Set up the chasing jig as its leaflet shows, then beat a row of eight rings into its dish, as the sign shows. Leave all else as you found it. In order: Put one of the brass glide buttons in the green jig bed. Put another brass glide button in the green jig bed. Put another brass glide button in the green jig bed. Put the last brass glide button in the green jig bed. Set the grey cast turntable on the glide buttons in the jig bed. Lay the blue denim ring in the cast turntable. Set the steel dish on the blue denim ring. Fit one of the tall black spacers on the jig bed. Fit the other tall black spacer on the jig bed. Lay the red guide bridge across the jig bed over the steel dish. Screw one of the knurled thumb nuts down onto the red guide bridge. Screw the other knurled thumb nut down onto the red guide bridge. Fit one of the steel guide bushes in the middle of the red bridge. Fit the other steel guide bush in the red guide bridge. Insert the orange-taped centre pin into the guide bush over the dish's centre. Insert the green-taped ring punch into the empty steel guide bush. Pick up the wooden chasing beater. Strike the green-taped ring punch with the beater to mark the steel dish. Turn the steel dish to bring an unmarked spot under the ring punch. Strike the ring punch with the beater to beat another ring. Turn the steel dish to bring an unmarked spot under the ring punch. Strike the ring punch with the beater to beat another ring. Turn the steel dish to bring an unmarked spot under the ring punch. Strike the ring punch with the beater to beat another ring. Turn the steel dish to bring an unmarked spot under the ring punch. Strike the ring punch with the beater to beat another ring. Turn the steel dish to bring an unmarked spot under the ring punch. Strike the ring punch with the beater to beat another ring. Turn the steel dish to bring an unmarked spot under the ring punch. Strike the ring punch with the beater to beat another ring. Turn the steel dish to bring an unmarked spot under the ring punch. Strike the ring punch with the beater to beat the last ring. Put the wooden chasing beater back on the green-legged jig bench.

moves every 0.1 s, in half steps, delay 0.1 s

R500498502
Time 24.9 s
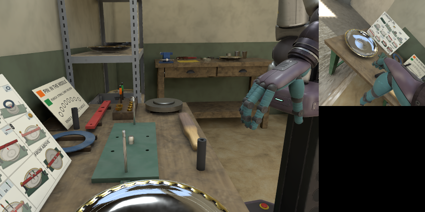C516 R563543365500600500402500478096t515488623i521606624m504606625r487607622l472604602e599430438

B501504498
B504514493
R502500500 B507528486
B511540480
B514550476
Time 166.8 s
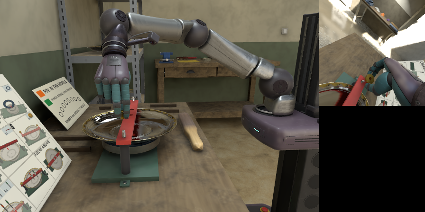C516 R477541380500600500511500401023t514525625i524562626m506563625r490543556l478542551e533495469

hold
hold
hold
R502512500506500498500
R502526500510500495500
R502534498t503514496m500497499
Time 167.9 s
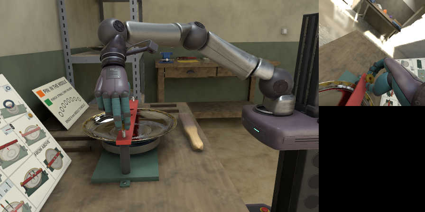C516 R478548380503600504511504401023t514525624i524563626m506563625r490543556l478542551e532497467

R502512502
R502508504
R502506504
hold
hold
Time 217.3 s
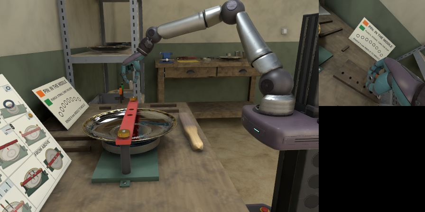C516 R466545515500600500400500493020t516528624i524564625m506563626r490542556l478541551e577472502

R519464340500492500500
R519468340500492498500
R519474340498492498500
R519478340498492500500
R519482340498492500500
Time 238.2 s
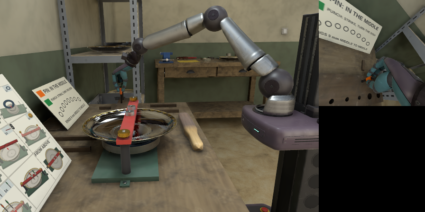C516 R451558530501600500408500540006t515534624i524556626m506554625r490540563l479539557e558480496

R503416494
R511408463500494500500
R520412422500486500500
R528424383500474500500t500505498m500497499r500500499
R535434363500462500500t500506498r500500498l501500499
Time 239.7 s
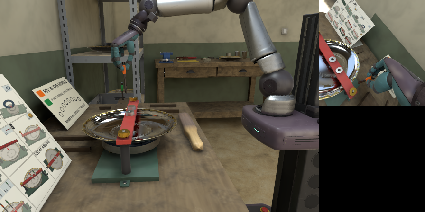C516 R467523460500600500412500452005t515534624i524555625m506553626r490542559l478540554e578464487

R537488346498436500500
R536500356498446498500e455518496
R529514389498460498500
R520524426500474500500
R511520465498486500500
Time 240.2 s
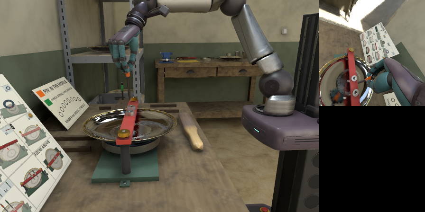C516 R475521428500600500442500419005t515534624i524555625m506553626r490542559l478540554e570467485

Rt501505499i499498499m500496497
hold
hold
R502498500
hold
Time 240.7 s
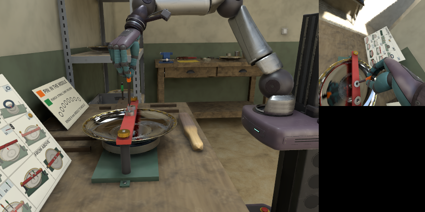C516 R476524424500600500447500415005t516534624i524555625m507553625r490542559l478540554e568468486

R502506502
R500516504
R501524506
R500524504
R502524502
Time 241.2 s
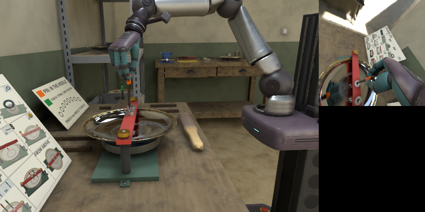C516 R476527424500600500447500415005t516534624i524555625m507553625r490542559l478540554e567468486

R502522500
R502518500t499506499i500498500
hold
Rt498505499m499497499
Rt498504499
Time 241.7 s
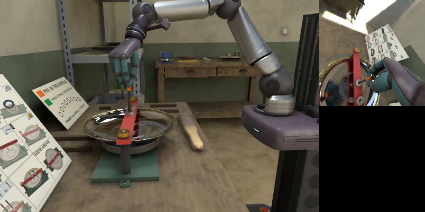C516 R476531424500600500447500415005t516534625i524555626m507553625r490542559l478540554e567469487

R502498502t499504499r500500501
Rl501500501
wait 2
R502498502
R502498504
hold
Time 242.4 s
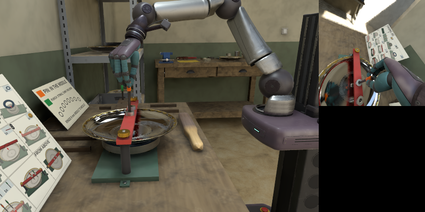C516 R476531424500600500447500415005t515534625i524555626m506553625r490542560l479540555e567469487

hold
hold
R500520500
R500542498
R500560498
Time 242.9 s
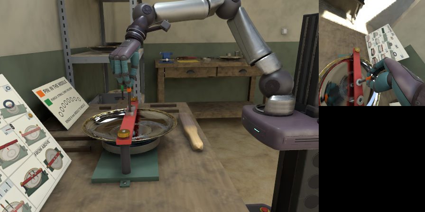C516 R476533424500600500447500415005t515534625i524555626m506553625r490542560l479540555e567469487

R502562498
R502552500
R502538502
hold
R502508502
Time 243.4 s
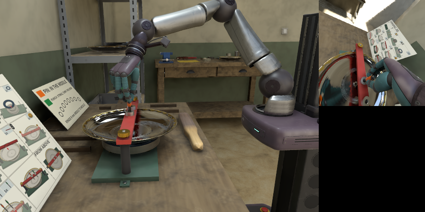C516 R475544424500600500447500415005t515534625i524555626m506553625r490542560l479540555e564472489

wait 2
R502500500t500502500i500499500m500499500
R502498500t501500500i500501500m500501500
Rt500498500i500502500m500503500
R502496502t500496500i500504500m500505500
R502486502t500490499i500513500m500513500r500499501l500500501
R502472500t500490499i500514499m500515500r500500502l500500502
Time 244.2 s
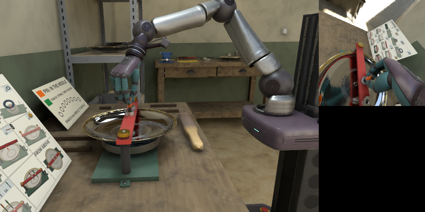C516 R475545424500600500447500415009t515532625i524557626m506555625r490542560l479540555e563472489

R502454500t500494500i499510500r500500502
R501444506r500500502l500500502
R493444539500506500500r500500502
R486454577500512500500l500500502
R478470620500522500500r500500502
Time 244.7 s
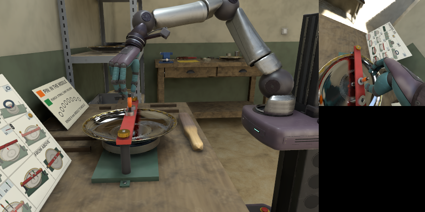C516 R475536425500600500446500416033t515523625i524571626m506570625r490541563l479540557e566470488

R474486647500532500500l500499501e531500536
R471498661500544500500r500499501e533498531
R470504663500556500500e532496521
R470508665502564500500r500499501l501500501
R470510663502566500500
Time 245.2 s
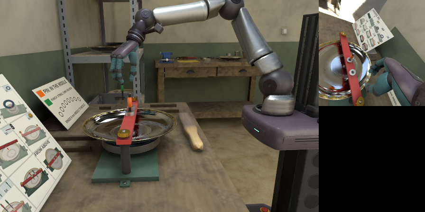C516 R469533455500600499426500432033t515523625i524571626m506570625r490541565l478539559e573469494

R470514663502566500500
R470516663500564502500
R470518663502562502500
R470518663502562500500
R469520661502564500500
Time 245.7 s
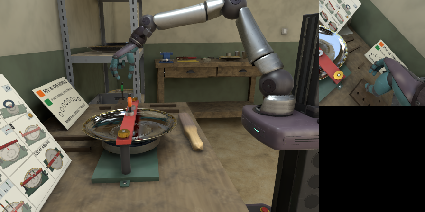C516 R462536491500600499403500475033t515523625i523571626m506570625r490540566l479539560e575469495

R471522661500566500500
R471526661502566500500
R469528659502564502500e445542515
R469532653502556502500
R472534643502546502500
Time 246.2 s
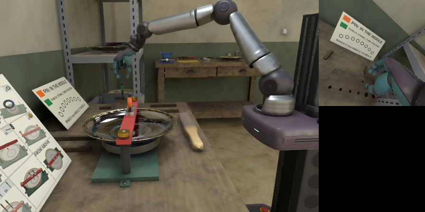C516 R455541526500600499403501523033t515523625i523571626m506570625r490540566l479539560e566475496

R480534614502534500500
R486530577502524500500
R493520539
hold
R500502502
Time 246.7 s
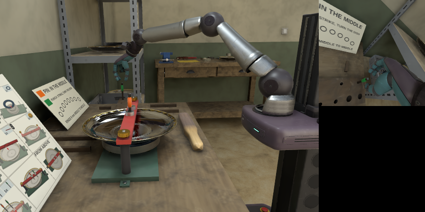C516 R450548549500600500412500547033t515523625i523571626m506570625r490540566l479539560e556485501

hold
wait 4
R502496496
hold
hold
hold
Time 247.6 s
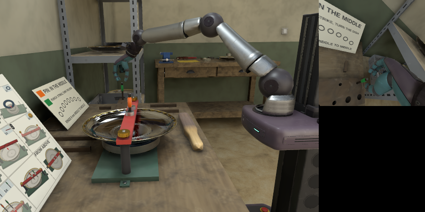C516 R450549549500600500412500547033t515523625i523571626m506570625r490540566l479539560e556486501

R502514498t500506500i500493500m501496501
R502530496
R502542496t500506500i500493500m500495500
R504544498t500505500i500493500m500494500
R504536500t500505500i500493500m500494500
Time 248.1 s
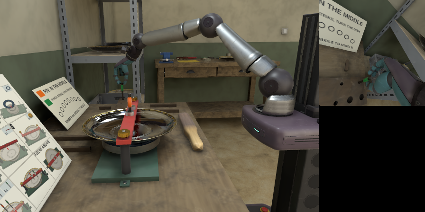C516 R450554549500600500412500547020t515529625i524563626m506565626r490540566l479539560e555486501

R504528500t500505500i500493500m500494500
R502516498t500505499i500493499m500494499
Rt500505499i500493499m500494499
Rt500501500m500494500
Rt500504499i499498499m500499499r500500499l500500499
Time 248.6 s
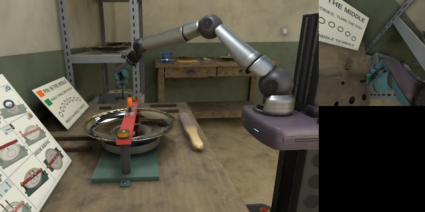C516 R450558549500600500412500547006t515535625i524553626m507557626r490540566l479539560e555487502

Rt501507498m500499499r500500497l500500497
R502500500
Rm499498499r500500497l500500497
R502496500t500505499i500497499r500500497l500500498
R502482500
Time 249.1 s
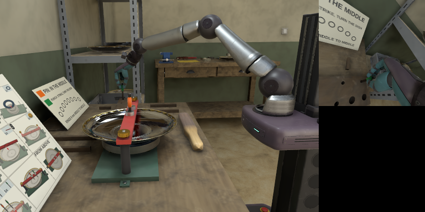C516 R450559549500600500412500547005t515536624i524554625m506557625r491540562l479540556e554487502

R502462498r499501498l500501498
R502434498t500506498i499497499m500496498
R503414492
R511408459500494500500
R519412420500488500500r500501499
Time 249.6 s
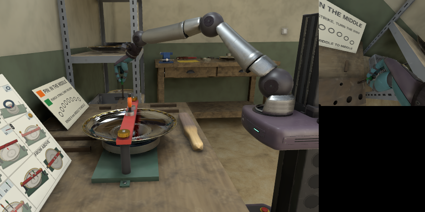C516 R450548548500600500412500547004t515536624i524553625m506557625r490541560l478541554e556485501

R528424381500476500500e555432461
R534434359500464500500
R539444348500450500500
R539450342500440500500
R539454340500434500500
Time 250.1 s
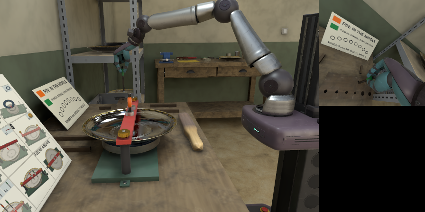C516 R456533522500600501403499525004t515536624i524553625m506557625r490542559l478541554e567472493

R539458340498432498500
R539462338498432498500
R539464338498434498500
R539466338498434500500e522488496
R539470338498434500500e512494499
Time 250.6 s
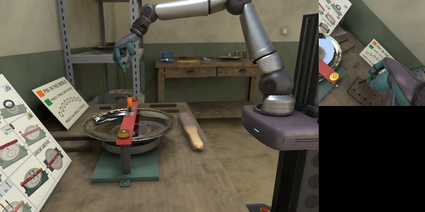C516 R464525487500600501403500476004t515536624i524553625m506557625r490542559l478541554e577465489

R539474338498432500500
R539480338498432500500
R539488340498438500500
R538500352498446500500
R530514385498460500500
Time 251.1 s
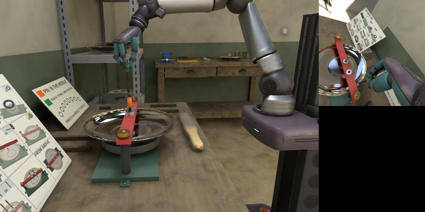C516 R472521452500600500426500433004t515536624i524553625m506557625r490542559l478541554e578464488

R520524422500474500500
R511520461500486500500
R505510484
hold
hold
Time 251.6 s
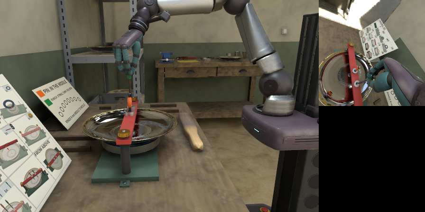C516 R475524439500600500437500422004t515536624i524553625m506557625r490542559l478541554e575465487

hold
hold
R502498502
R502498504
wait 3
R504510500
R506520499
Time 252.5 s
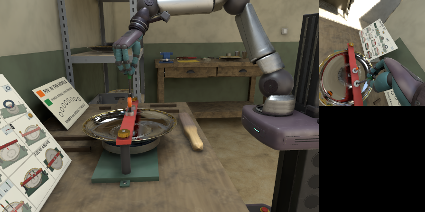C516 R475524439500600500437500422004t515536624i524553625m506557625r490542559l478541554e575465487

R506524499
R504522500
R502520500
R504520500
R504514500
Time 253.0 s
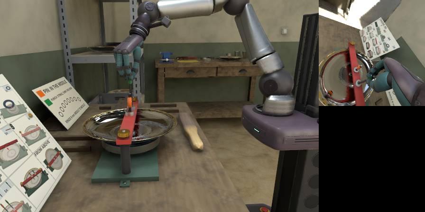C516 R476529439500600500437500422004t515536624i524553625m506557625r490542559l478541554e574465488

hold
hold
hold
R502520502
R502542502
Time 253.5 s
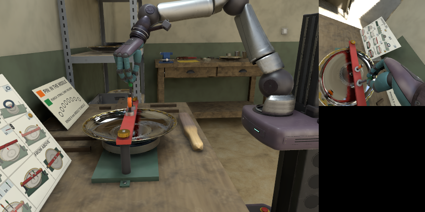C516 R476531439500600500437500422004t515536624i524553625m506557625r490542559l478541554e574466488

R502560504
R502562502
R502552502
R502538500
hold
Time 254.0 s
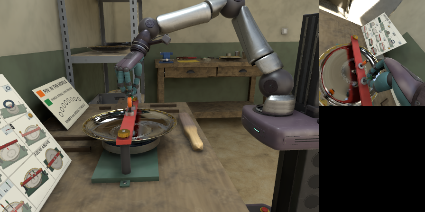C516 R476543439500600500437500422004t515536624i524553625m506557625r490542559l478541554e572468490

hold
R502500502
hold
hold
Rt500503499i500499499m500498499
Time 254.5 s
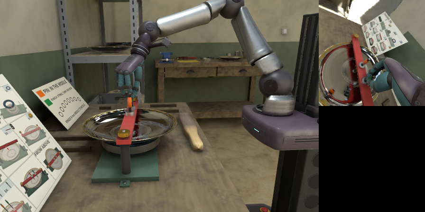C516 R476544439500600500437500422004t515536624i524553625m506557625r490542559l478541554e571468491

R502498500t500499500i500499500m500499500
Rt500498500i500502500m500502500
R502494500t500496500i500504500m500504500
R502474502t500490500i501512500m500511500r500500502l500500501e506498501
R502450502t500485500i500518500m500517500r500498503l500499503e512494497
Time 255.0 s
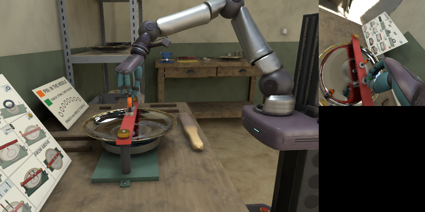C516 R476544439500600500437500422010t515533624i524556625m506561625r490542559l478541554e571468491

R502436502t500488500i499517500m500512500r500498503l501498503
R502436500i499510500r500499503l501499503
R502456498
R502476500r500500502l500500502
R502492500r500500502
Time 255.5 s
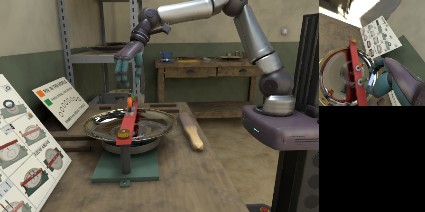C516 R476533439500600500437500422040t515519624i524574625m506574625r490540564l479539558e574466489

Rr500500502
hold
hold
B497501500
B489505500
B476510500
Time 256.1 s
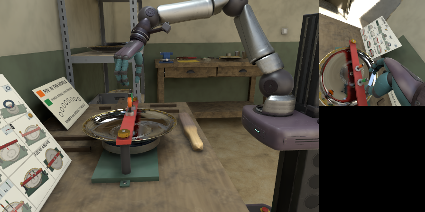C516 R476533439500600500437500422041t515519624i524574625m506574625r490540566l478539559e574466489

B464515500
B454518500
B447521500
B443523500
B442524500
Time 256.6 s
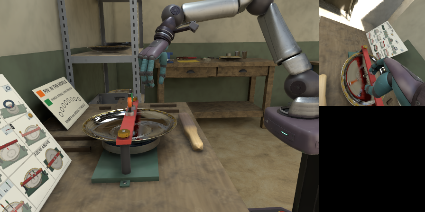C516 R500532431500600500437500422041t515519624i524574625m506574625r490540566l478539559e595466482

B444523500
B448521500
B455518500
B464515499
B475510499
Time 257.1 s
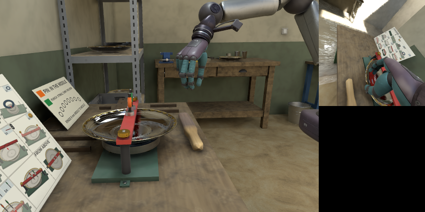C516 R529532421500600500437500422041t515519624i524574625m506574625r490540566l478539559e624466471

B488505500
hold
hold
hold
hold
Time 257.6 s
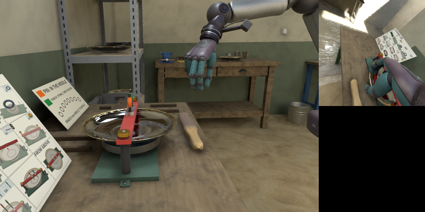C516 R533533420500600500437500422041t515519624i524574625m506574625r490540566l478539559e631466469

hold
hold
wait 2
Rt500499501i500502501
Rt500492502i500510502m500506501r500500503l501500502
Rt500481501i499519501m500517501r499500526l502496514
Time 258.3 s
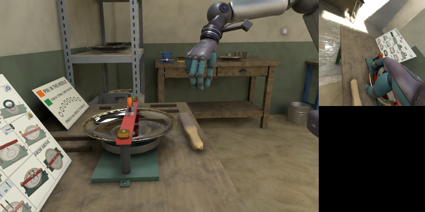C516 R533533419500600500437500422041t515519624i524575625m506574625r490540566l478539559e631466469

Rt500475499i498526499m499522502r496532553l499512540
Rt501478497i498518498m498522500r495556550l493544546
Ri498510498m498516498r498564525l491565525
Ri499504499r501532504l492552501
Rr502516498l499524494
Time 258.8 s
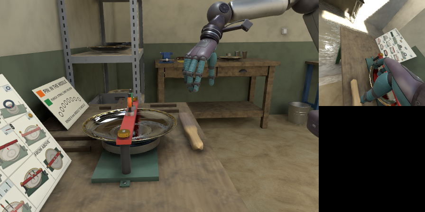C516 R533533419500600500437500422096t515490624i521603625m504602626r486590624l473578610e631466469

Rl501508496
Rr500505499
hold
hold
hold
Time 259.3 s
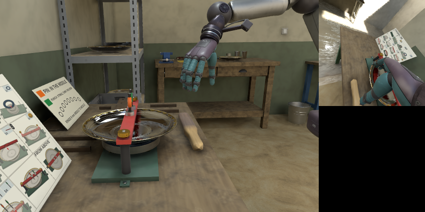C516 R533533419500600500437500422096t516488623i521606624m504606625r488606622l473601604e631466469

Rl499504498
hold
hold
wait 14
R502500504500514500500t499515501i500490501m500489500r500490500l501492504
R502500506498528498500t499517501i500488501m500488500r500488500l501491505
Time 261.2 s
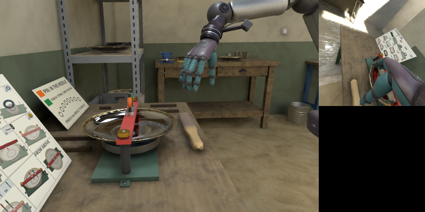C516 R533533419500600500437500422096t516489623i521605624m504606625r488606622l472604602e631466469

R503502508498550498500t500514500i500487500m500488500r500489500l500492504
R503502510496564498500t500512500i500489500m500488500r500489500l500493503
R503502512496574498500t500507500i500488500m500488500r500489500l500491503
R503502514496578496500i500499500m501500500r500493500l500492502
R501504514496580496500t500508500i500498500m500501500r500495500l500493501
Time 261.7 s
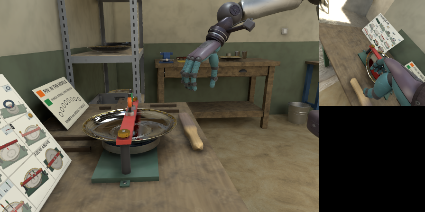C516 R533533421501600498411500454059t515511624i521584625m504585625r488586622l472589609e638460460

R501504514496582496500t500502500i500496500m500495500r500496500l500496500
R501504514498582496500t500501500i500495500m500495500l500497500
R503504514498582496500i500497500m500495500
R503504514498582498500t500503500m500501500
R503504514496582498500t500506500i500498500m500499500
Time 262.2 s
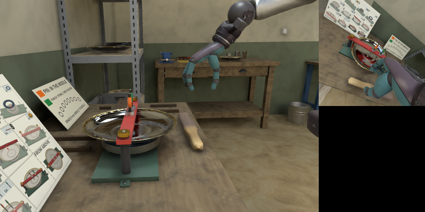C516 R533535424503600494401503513053t515514624i521581625m504582625r488582622l472583609e643456445

R503506514496582498500t500499500i500499500m500498500
R503506514496582496500
R503508514496582496500
R501510514496582496500e454514484
R503512516496582496500e449518486
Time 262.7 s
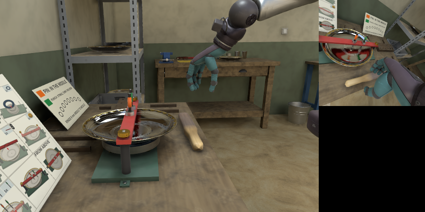C516 R534536426500599490426507567051t515514624i521580626m504581625r488581622l472583609e639457438

R504514518498582496500
R504516518498582496500
R503518516496582496500
R503520516496582496500
R503520516496580496500
